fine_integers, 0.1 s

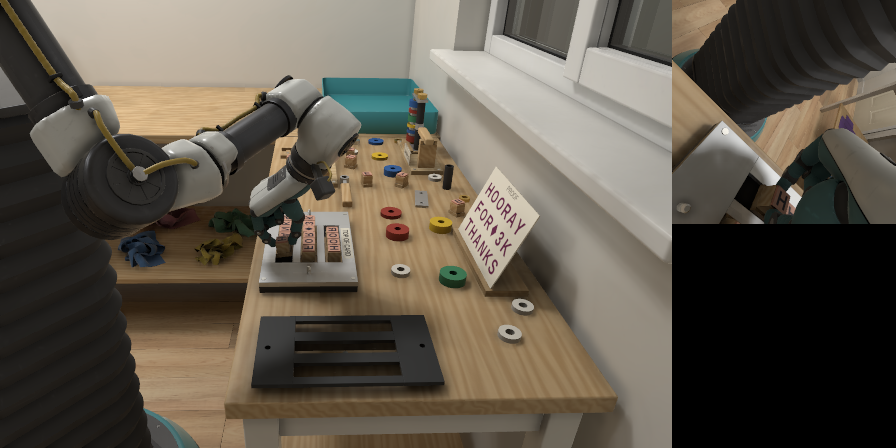R 337 -314 47, 27 8 -96, -64 75 -12, 8, tips 15 30 124, 16 62 125, 7 44 62, -10 42 56, -22 42 51. Base. Camera -200 -847 473, 70 54 -46, 62 -78 2
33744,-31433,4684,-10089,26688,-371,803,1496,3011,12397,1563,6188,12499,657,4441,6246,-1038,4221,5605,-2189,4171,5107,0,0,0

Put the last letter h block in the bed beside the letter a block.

33809,-31433,4341,-10075,26973,440,0,1614,4352,12015,1761,4886,12087,651,4444,6239,-1058,4241,5567,-2129,4108,5123,23,3,-1
